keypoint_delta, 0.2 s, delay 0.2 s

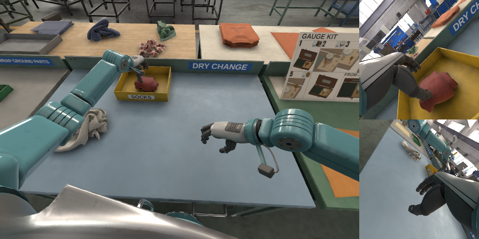R 112 433 224, -11 99 8, -83 -14 54, 45, tips 15 17 124, 21 77 126, 4 77 126. L -184 457 637, 7 96 26, -18 27 -95, 72, tips 15 -3 124, 21 -90 126, 4 -90 125. Base. Head 15 53. Camera 1394, 0 80 60, 100 0 0

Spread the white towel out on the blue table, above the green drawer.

R500500500504501498496500503t500500500i500500500m500500500 L476464468500499480493508493t500501500i500500500m500500500 B500500500 E499500
